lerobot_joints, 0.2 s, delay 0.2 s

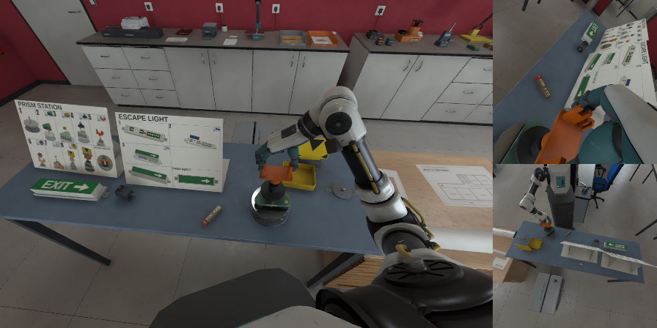R joints 22 42 131 82 -103 -19, 386 -222 255, 1 0 -100, 38 93 0, 80, tips 15 0 126, 23 96 127, 6 93 125, -10 43 56, -22 42 51. Torso joints 433. Base. Camera 67 -28 674, 63 -20 -75, -30 -96 0
{"j1.pos": 22.1, "j2.pos": 41.8, "j3.pos": 131.3, "j4.pos": 82.3, "j5.pos": -102.8, "j6.pos": -18.7, "grip.pos": 83, "thumb_x.pos": 15.5, "thumb_y.pos": -0.4, "thumb_z.pos": 125.7, "index_x.pos": 23.3, "index_y.pos": 95.6, "index_z.pos": 126.5, "middle_x.pos": 5.8, "middle_y.pos": 93.1, "middle_z.pos": 125.2, "ring_x.pos": -9.9, "ring_y.pos": 43.0, "ring_z.pos": 55.9, "little_x.pos": -22.0, "little_y.pos": 42.1, "little_z.pos": 50.7, "t1.pos": 432.7, "forward.pos": 0.0, "left.pos": 0.0, "turn_left.pos": 0.0}

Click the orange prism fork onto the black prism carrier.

{"j1.pos": 19.3, "j2.pos": 40.3, "j3.pos": 131.2, "j4.pos": 79.2, "j5.pos": -102.3, "j6.pos": -20.7, "grip.pos": 67, "thumb_x.pos": 17.5, "thumb_y.pos": 37.7, "thumb_z.pos": 124.7, "index_x.pos": 22.5, "index_y.pos": 78.6, "index_z.pos": 128.2, "middle_x.pos": 6.0, "middle_y.pos": 70.3, "middle_z.pos": 122.0, "ring_x.pos": -10.2, "ring_y.pos": 42.5, "ring_z.pos": 55.7, "little_x.pos": -21.5, "little_y.pos": 41.7, "little_z.pos": 51.0, "t1.pos": 432.7, "forward.pos": 0.0, "left.pos": -0.3, "turn_left.pos": 0.0}
